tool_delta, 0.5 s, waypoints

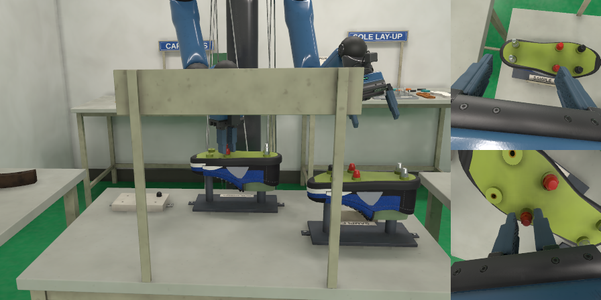R -1 332 1262, 0 100 0, 80 0 60, 25. L 391 219 1126, 14 77 -63, -98 21 5, 94. Base. Camera 1304, 0 26 97, 100 2 0

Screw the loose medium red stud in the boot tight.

R500500500500500379500 L500500500 B500500500
